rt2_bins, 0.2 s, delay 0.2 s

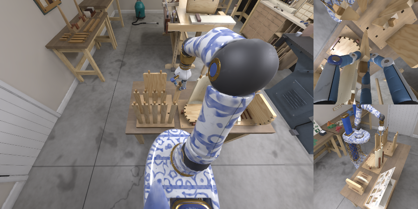R 463 7 356, 0 1 -100, 97 25 0, 6, tips 0 -20 147, 6 3 146, -4 3 147. Base. Head 0 58. Camera 9 151 861, 53 0 -85, 0 -100 0

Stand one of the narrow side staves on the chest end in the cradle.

0 128 92 131 129 128 190 238 128 128 128 128 128 128 128 128 128 128 128 128 128 128
